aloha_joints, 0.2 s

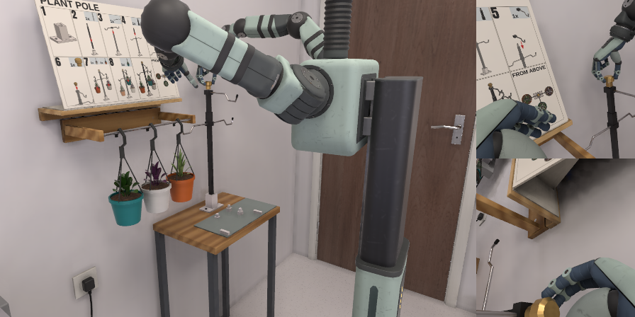R joints 140 21 23 62 18 -53 -63, 633 -240 1268, 1 -11 -99, 74 67 -7, 23, tips 11 21 104, 20 55 105, 5 57 105, -8 37 47. L joints 136 54 61 116 21 -10 -18, 494 63 1288, -4 -70 -72, -92 30 -24, 81, tips 13 10 103, 18 -89 104, 3 -89 105, -11 -90 102. Torso joints 839. Base. Camera -215 917 1333, 50 -82 -26, -85 -52 -1
[2.379, 0.945, 1.066, 2.027, 0.374, -0.177, -0.319, 1.00, 0.013, 0.010, 0.103, 0.018, -0.089, 0.104, 0.003, -0.089, 0.105, -0.011, -0.090, 0.102, 2.436, 0.361, 0.403, 1.079, 0.313, -0.923, -1.106, 0.29, 0.011, 0.021, 0.104, 0.020, 0.055, 0.105, 0.005, 0.057, 0.105, -0.008, 0.037, 0.047, 0.839, 0.000, 0.000, 0.000]

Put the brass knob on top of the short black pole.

[2.376, 0.943, 1.066, 2.021, 0.372, -0.180, -0.321, 1.00, 0.013, 0.010, 0.103, 0.018, -0.089, 0.104, 0.003, -0.089, 0.105, -0.011, -0.090, 0.102, 2.488, 0.266, 0.415, 1.178, 0.580, -0.671, -0.714, 0.10, 0.015, 0.039, 0.099, 0.019, 0.044, 0.102, 0.005, 0.048, 0.102, -0.008, 0.037, 0.047, 0.839, 0.000, 0.000, 0.000]
